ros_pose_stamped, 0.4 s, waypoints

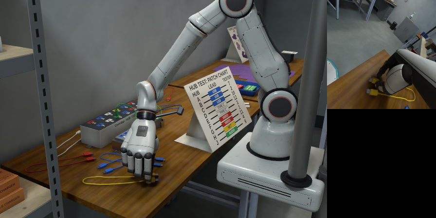R 389 284 909, 0 -3 -100, -34 94 -3, 5, tips 20 43 177, 28 77 178, 9 62 106, -14 58 94, -30 55 85. Base. Camera -219 1150 1560, 50 -79 -36, -84 -54 1
pose: {position: {x: 0.3887, y: 0.2842, z: 0.9093}, orientation: {x: 0.174, y: -0.985, z: 0.014, w: 0.001}}
gripper: {position: 0.0053}
thumb: {thumb_x: 0.0205, thumb_y: 0.0429, thumb_z: 0.1770}
index: {index_x: 0.0278, index_y: 0.0773, index_z: 0.1779}
middle: {middle_x: 0.0089, middle_y: 0.0617, middle_z: 0.1058}
ring: {ring_x: -0.0139, ring_y: 0.0576, ring_z: 0.0939}
little: {little_x: -0.0304, little_y: 0.0554, little_z: 0.0850}
base: {forward: 0.0000, left: 0.0000, turn_left: 0.000}

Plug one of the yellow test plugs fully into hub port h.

pose: {position: {x: 0.3896, y: 0.2835, z: 0.9061}, orientation: {x: 0.174, y: -0.984, z: 0.027, w: -0.002}}
gripper: {position: 0.0054}
thumb: {thumb_x: 0.0213, thumb_y: 0.0437, thumb_z: 0.1764}
index: {index_x: 0.0296, index_y: 0.0769, index_z: 0.1778}
middle: {middle_x: 0.0088, middle_y: 0.0617, middle_z: 0.1064}
ring: {ring_x: -0.0140, ring_y: 0.0577, ring_z: 0.0940}
little: {little_x: -0.0302, little_y: 0.0554, little_z: 0.0851}
base: {forward: 0.0000, left: 0.0001, turn_left: 0.000}
